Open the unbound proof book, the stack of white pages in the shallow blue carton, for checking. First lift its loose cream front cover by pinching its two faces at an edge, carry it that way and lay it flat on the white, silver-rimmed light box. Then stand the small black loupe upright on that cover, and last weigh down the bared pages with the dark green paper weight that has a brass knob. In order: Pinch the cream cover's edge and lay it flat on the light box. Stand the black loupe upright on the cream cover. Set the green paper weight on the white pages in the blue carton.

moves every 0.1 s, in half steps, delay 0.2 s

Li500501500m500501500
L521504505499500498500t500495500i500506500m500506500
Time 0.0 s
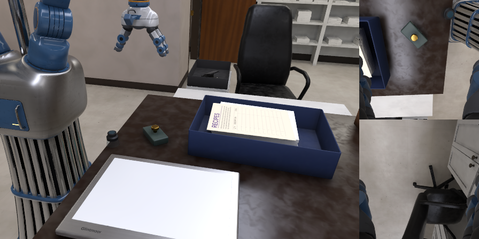C528 R332568416500600500598500479115t500428616i515570617m485570617e297479476 L471552462500600500402500521115t500572616i515429617m485429617e418465507

L555512511498500494500t500488500i500512500m500512500
L585526515497500490500t500488500i500511500m500511500
L602542517498500487500t500490499i500511499m500511499
L607556521498500487500t500490499i500511499m500511499
L607564521498500487500t500489500i500511500m500511500
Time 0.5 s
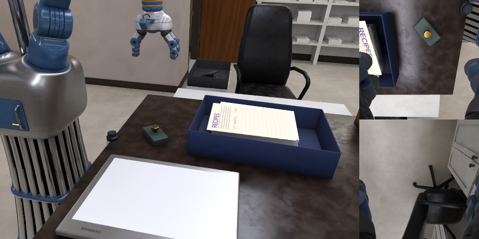C528 R331569416500600500598500479115t500428616i515570617m485570617e297479476 L484556464505600499402505521098t500561616i515441618m485441618e421467502

L605570522497500485500t500499500i500501500m500501500
L603576522497500485500t500493500i500506500m500506500
L599582520497500485500t500498500i500503500m500503500
L595586517497498485500t500496500i500505500m500505500
L583586516497498485500t500496500
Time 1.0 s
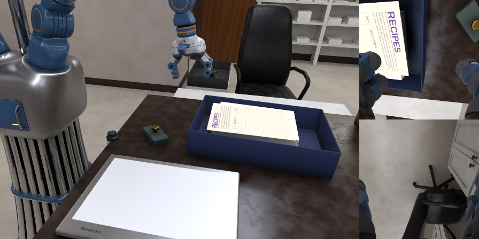C528 R332569416500600500598500479115t500428616i515570617m485570617e297479476 L510573469516599497403516520081t500553616i515450617m485450617e437480487

L571584512497500485500t500487499i500510499m500510499
L556574509497500490500t500498500i500502500m500502500
L538560504498500494500i500499500m500499500
L520538500
L506516501
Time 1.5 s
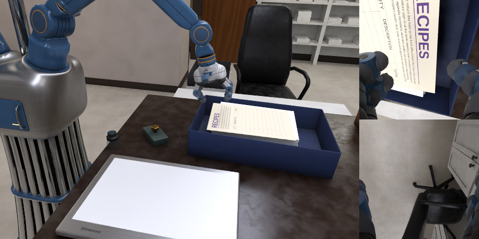C528 R332568416500600500598500479115t500428616i515570617m485570617e297479476 L533597473527596495406528519064t500544616i515457617m485457617e453499483

hold
L498498501
hold
hold
L504524499
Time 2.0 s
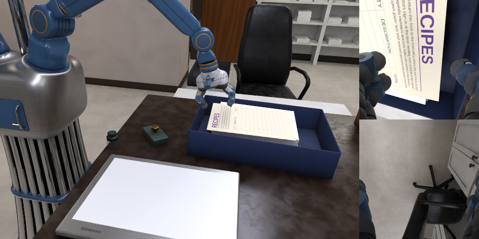C528 R331568416500600500598500479115t500428616i515570617m485570617e297479476 L534601473528596494406529519070t500547616i515455617m485455617e456504483

L507546500
L509554499500500497500
L508546497498500494500
L509532499496500488500
L512518499496500481500
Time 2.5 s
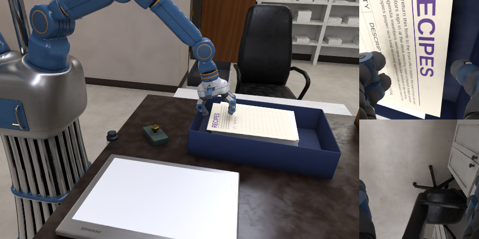C528 R332569416500600500598500479115t500428616i515570617m485570617e297479476 L536610472530595494407530519070t500547616i515455617m485455617e459509482

L515512497494500472500
L515508497494502468500
L509502499496500478500
hold
hold
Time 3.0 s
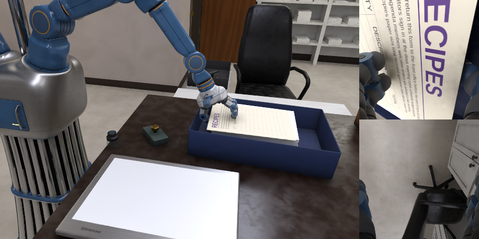C528 R332569416500600500598500479115t500428616i515570617m485570617e297479476 L539615472549586490415550518070t500547616i515455617m485455617e461511486

hold
L498500501t500497500i500503500m500503500
L497502502t500495500i500505500m500505500
L495502504i500505500m500505500
Lt500495500i500505500m500505500
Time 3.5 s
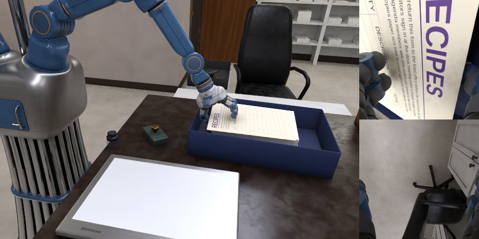C528 R332569416500600500598500479115t500428616i515570617m485570617e297479476 L539614472551586490416552517068t500546616i515456617m485456617e461510487

L496500501t500495500i500505500m500505500
L496500501t500495500i500505500m500505500
L494500502t500495500i500505500m500505500
L496498501t500495500i500505500m500505500
L496498501t500494500i500501500m500505500
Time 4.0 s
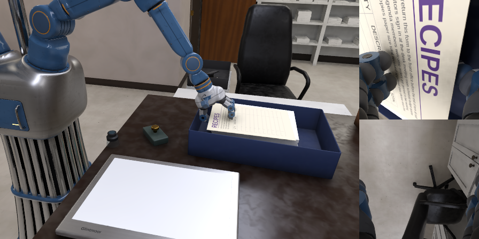C528 R332569416500600500598500479115t500428616i515570617m485570617e297479476 L538615472551586490416552517054t500539616i515462617m485462617e461510487

L496498501t500494500i500499500m500499500
L496500501t500494500
L496500501t500494500
Lt500499500i500501500m500501500
Lt500496498i500504499m500505499
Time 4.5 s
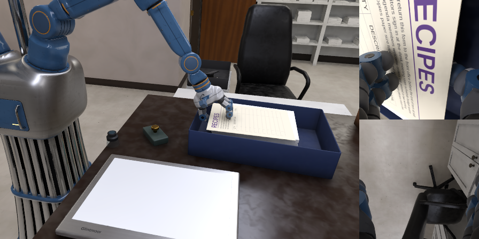C528 R332569416500600500598500479115t500428616i515570617m485570617e297479476 L536615472550586490416552517045t500531616i515464617m485464617e460509488

Lt500497498
Lt500496498i500504499m500505499
hold
L501498502
L501496502t500497499i500503500m500504499
L500494500t500496499m500504499
L500492500i500503500m500504499
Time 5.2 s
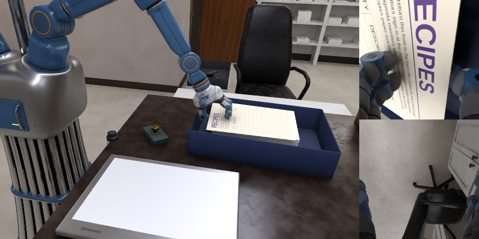C528 R332569416500600500598500479115t500428616i515570617m485570617e297479476 L536614472551585490416552517039t500528615i515467617m485467617e460508488

L500492500t500495499i500504499m500504499
L500492500500500500500t500495498i500505498m500505499
L500490500t500494498i500505498m500505499
L501490502t500494498i500505499m500505499
L501488502499500498500t500494498m500505499
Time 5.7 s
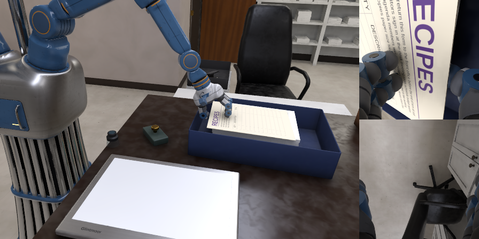C528 R332569416500600500598500479115t500428616i515570617m485570617e297479476 L536612472551585490416552517034t500526615i515469616m485469616e459507488

L501488502t500494498i500505499m500506499
L501488502t500494498i500505499m500506499
L500488500500500500500t500494498i500505499m500506498
L502488499t500493497i500505499m500507498
L502488499499500498500t500493497i500506499m500507498
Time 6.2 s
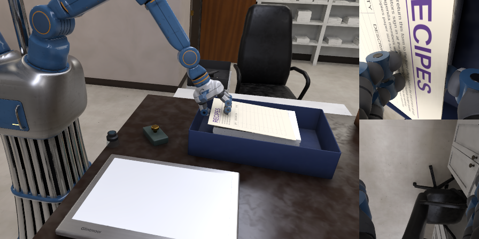C528 R332568416500600500598500479115t500428616i515570617m485570617e297479476 L536609473552584489417554517026t500522613i515473616m485473616e459505489

L501486502t500493497i500507498m500507498
L501486502500500500500m500507498
L503486500500500497500t500494497
L503484500t500494497i500506498m500506498
L503482500499500498500t500493496i500507497m500508497
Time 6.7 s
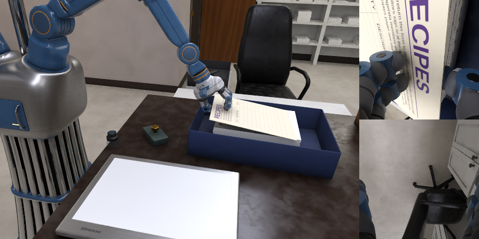C528 R332568416500600500598500479115t500428616i515570617m485570617e297479476 L537605472554583489419556517018t500517612i515477615m485477615e457502489

L503482500499500498500t500494497
L503482500500500497500i500506498
L504480499499500496500t500494498
L507472500498500494500
L510466500497500492500t500494497m500505498
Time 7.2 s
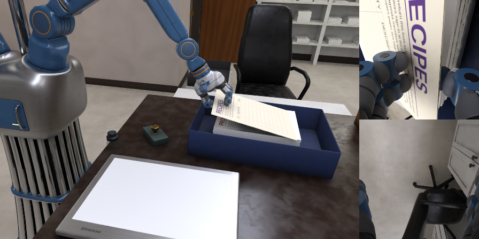C528 R332568416500600500598500479115t500428616i515570617m485570617e297479476 L538601472558581488421559516011t500514611i515481614m485480615e456499490

L512460499498500487500i500505498m500505498
L515454497498500484500t500495498
L520448497496500481500i500504499m500505499
L526440496493500478500
L529442496494500475500t500497499i500503499m500504499
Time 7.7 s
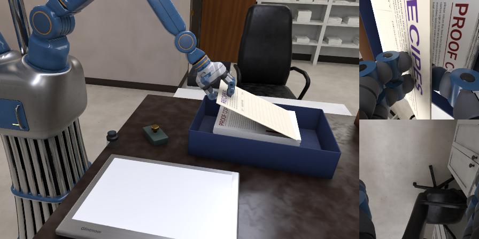C528 R332568416500600500598500479115t500428616i515570617m485570617e297479476 L540591472566574487428567515004t500510610i515484613m485484613e453495493

L529446496494500472500t500497499i500503499
L522452496494500472500t500497499i500503499m500504499
L512452496494500472500i500503499
L506454498494500475500t500497499m500504498
L500454500496500481500i500504499m500505498
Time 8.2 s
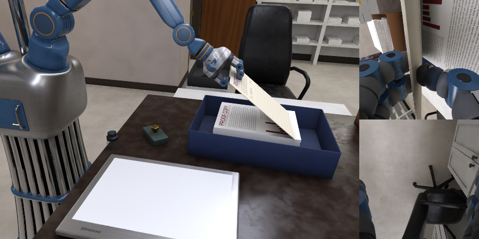C528 R332568416500600500598500479115t500428616i515570617m485570617e297479476 L547578470580557483444582511000t500508610i515486613m485486614e452491498

L498440501t500496498
L500428500499500496500i500505498m500505497
L500450500i500506497m500506497
hold
L501500502t500496498
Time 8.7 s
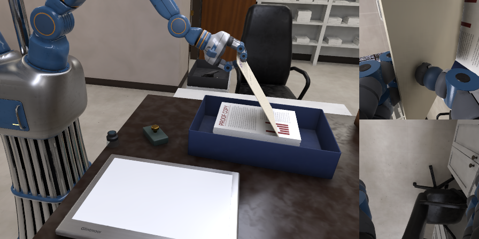C528 R332568416500600500598500479115t500428616i515570617m485570617e297479476 L548561470589542482458591508000t500507610i515486615m485486615e447485499

Lm500507496
Lt500495497
Li500507496
L498498501
hold
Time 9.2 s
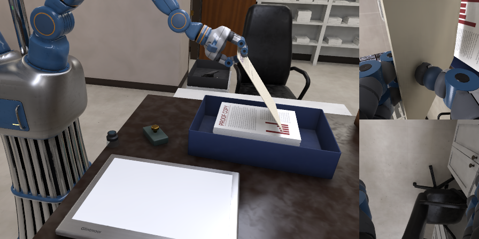C528 R332569416500600500598500479115t500428616i515570617m485570617e297479476 L548559470589542482459591508000t500507611i515486615m485487615e446484499

hold
L483494473
L466488443
L452484421
L444486410
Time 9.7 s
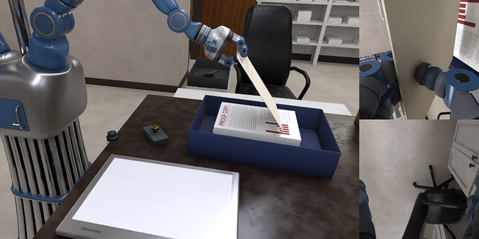C528 R332568416500600500598500479115t500428616i515570617m485570617e297479476 L547559468589542482459591508000t500507611i515486615m485487615e445484498

L438490404
L434492402e484494475
L431496402
L428502402
L428506402
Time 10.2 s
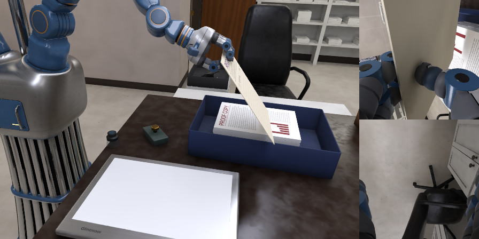C528 R332569416500600500598500479115t500428616i515570617m485570617e297479476 L531556444589542482459591508000t500507611i515486615m485487615e439480490

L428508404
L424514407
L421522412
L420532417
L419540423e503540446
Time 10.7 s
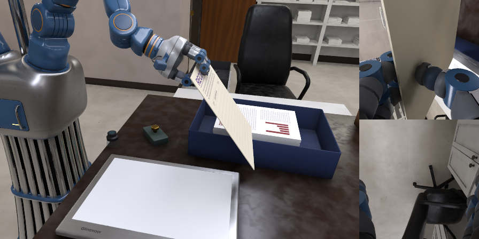C528 R332569416500600500598500479115t500428616i515570617m485570617e297479476 L511558417589542482458591508000t500507611i515487615m485487615e437484479

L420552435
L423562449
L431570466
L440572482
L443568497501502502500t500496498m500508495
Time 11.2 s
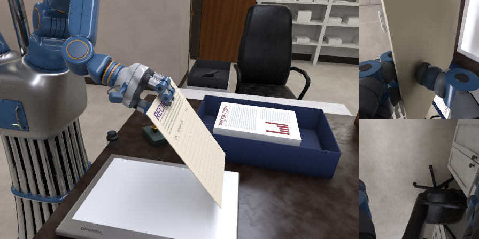C528 R332569416500600500598500479115t500428616i515570617m485570617e297479476 L489571398589542482459591508000t500507611i515486615m485487615e437494464

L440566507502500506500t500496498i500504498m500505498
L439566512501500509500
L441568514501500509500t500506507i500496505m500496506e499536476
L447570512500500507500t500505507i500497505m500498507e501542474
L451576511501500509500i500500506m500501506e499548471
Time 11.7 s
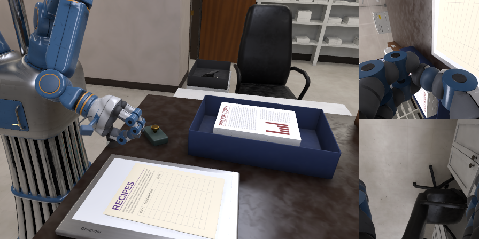C528 R332568416500600500598500479115t500428616i515570617m485570617e297479476 L472589397587545482455589509000t500504609i515491613m485491613e435504454

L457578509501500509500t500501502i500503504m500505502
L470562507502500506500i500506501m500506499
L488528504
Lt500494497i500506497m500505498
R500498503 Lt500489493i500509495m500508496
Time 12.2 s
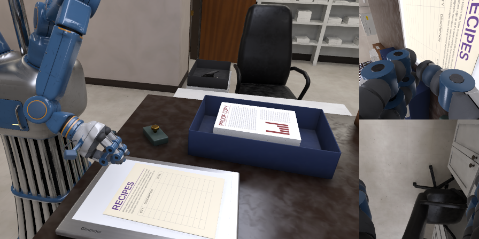C528 R332569416500600500598500479115t500428616i515570617m485570617e297479476 L460609399584552483450586510000t500508616i515489621m485490620e435517447

L501496502t500491494i500507496
R500500500 L500486500t500508501i500492501m500492502
L498474507501498502500t500527503i499473502m501473502
L492470523503496510500t500538503i499466500m501464500
L486472542504494519500t500529501
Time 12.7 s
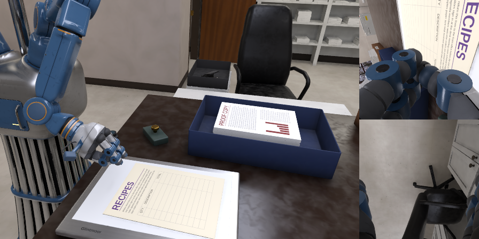C528 R332569416500600500598500479115t500428616i515570617m485570617e297479476 L460608399584552483449586511000t500505614i516494618m484494619e434516447

L484478559506490525500t500518499i500482498m500479497
L481488569508486531500t500510498i500488498m500488497
L480496571508486534500m500493498
L479500573508486534500i500496499
L479504573508486534500e516462553
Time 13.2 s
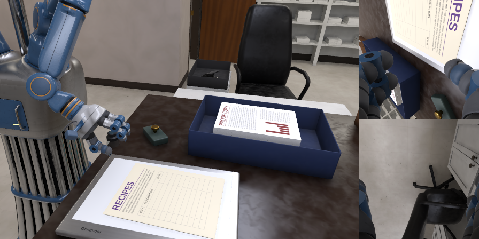C528 R331569416500600500598500479115t500428616i515570617m485570617e297479476 L456602411573567491433574510057t500541617i515462618m485461618e437503456

L480506574506486535500e517466554
L480508574504486536500
L479510573504486536500
L479512573504486536500
L480514571502486536500
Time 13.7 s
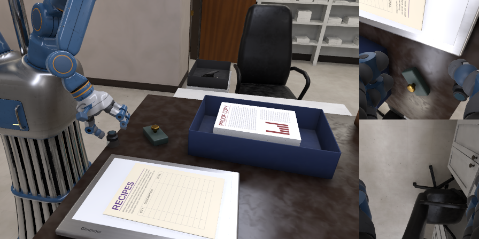C528 R332568416500600500598500479115t500428616i515570617m485570617e297478476 L450603431548588503412548504064t500544616i515458617m485457617e440492470

L480518571500486537500
L481520569500488534500
L483522562498488531500
L485524553498490528500
L488526541500492520500
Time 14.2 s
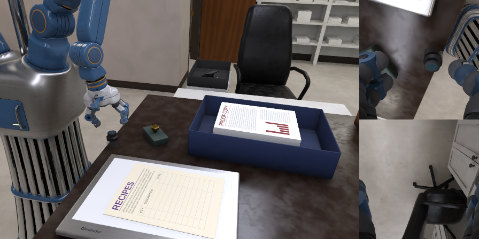C528 R332569416500600500598500479115t500428616i515570617m485570617e297479476 L445608451516598509402516493064t500544616i515458617m485457617e443487482

L493522528499494513500
L496512515
hold
hold
hold
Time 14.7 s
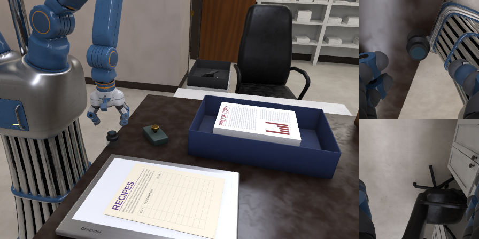C528 R332569416500600500598500479115t500428616i515570617m485570617e297479476 L442613460499600508401500486064t500544616i515458617m485457617e447489487

hold
hold
L502500499
hold
hold
L500522503t500498500i500502500m500502500
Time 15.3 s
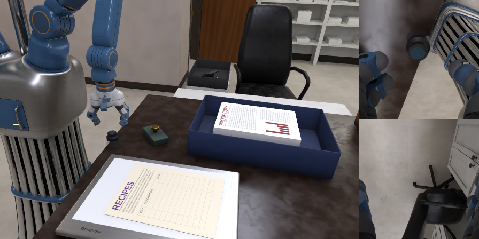C528 R331569416500600500598500479115t500428616i515570617m485570617e297479476 L442614460499600508401500486064t500544616i515458617m485457617e447489487

L498546504t500495500i500505500m500505500
L499556506e528548477
L501556504t500495500i500505500m500505500
L501550504t500495500i500505500m500505500
L498542504t500495500i500505500m500505500
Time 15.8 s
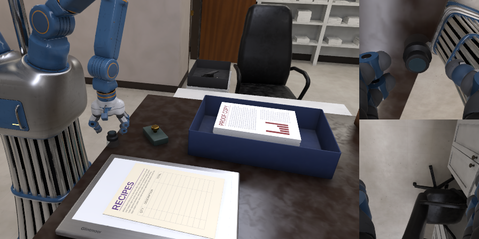C528 R332569416500600500598500479115t500428616i515570617m485570617e297479476 L442623461499600509401500486057t500540616i515461617m485461617e451496483

L498530504t500495500i500505500m500505500
L500518503t500495500i500505500m500505500
L501508502t500495500i500505500m500505500
Lt500495500i500505500m500505500
Lt500495500i500505500m500505500
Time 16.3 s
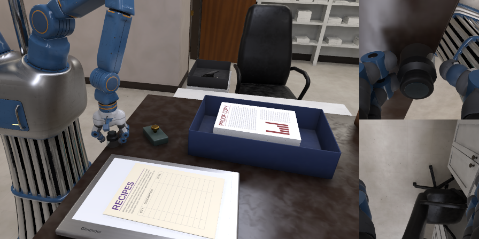C528 R332569416500600500598500479115t500428616i515570617m485570617e297479476 L442632462499600508401500486044t500533616i515468617m485467617e455505479

Lt500495500i500505500m500505500
Lt500495500i500505500m500505500
Lt500501500i500500499m500503500
L500492500t500493497i500506498m500506498
L500482500t500485493i500512495m500511495
L500470500t500479488i500517492m500516492
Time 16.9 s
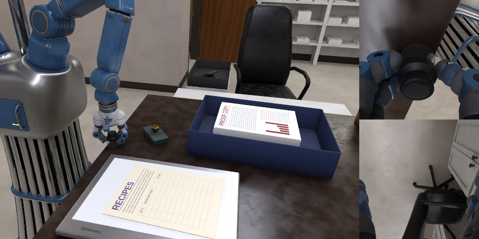C528 R332569416500600500598500479115t500428616i515570617m485570617e297479476 L442632462499600508401500486034t500529616i515472618m485473618e455505479

L500460500t500481490
L503452498i498517492m502515493
L505454494i497517492
L504472495
L502490499m503515493
